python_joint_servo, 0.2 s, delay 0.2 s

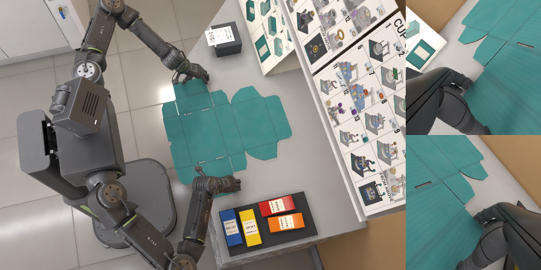R joints 58 59 -82 123 35 -66 65, 454 -183 15, -7 -1 -100, 99 14 -8, 81, tips 13 -11 103, 18 90 104, 3 92 105, -11 90 102, -24 88 86. L joints 83 74 -112 121 43 -47 60, 446 283 16, -9 1 -100, -99 14 9, 81, tips 13 10 103, 18 -89 104, 3 -91 105, -11 -90 102, -24 -88 86. Torso joints 765. Base. Camera 306 -514 1534, 7 34 -94, 97 -23 -1
right.servo_j([1.006, 1.022, -1.438, 2.150, 0.613, -1.159, 1.142])
right.gripper.move(0.081)
right.move_thumb(0.013, -0.011, 0.103)
right.move_index(0.018, 0.090, 0.104)
right.move_middle(0.003, 0.092, 0.105)
right.move_ring(-0.011, 0.090, 0.102)
right.move_little(-0.024, 0.088, 0.086)
left.servo_j([1.454, 1.285, -1.952, 2.118, 0.746, -0.820, 1.053])
left.gripper.move(0.081)
left.move_thumb(0.013, 0.010, 0.103)
left.move_index(0.018, -0.089, 0.104)
left.move_middle(0.003, -0.091, 0.105)
left.move_ring(-0.011, -0.090, 0.102)
left.move_little(-0.024, -0.088, 0.086)
torso.move(0.765)
base.move(0.000, 0.000, 0.000)

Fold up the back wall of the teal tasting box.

right.servo_j([1.071, 1.044, -1.400, 2.211, 0.734, -1.241, 1.113])
right.move_thumb(0.013, -0.010, 0.103)
right.move_index(0.018, 0.089, 0.104)
right.move_middle(0.004, 0.082, 0.107)
left.servo_j([1.536, 1.319, -1.902, 2.158, 0.901, -0.903, 0.949])
left.move_middle(0.003, -0.089, 0.106)
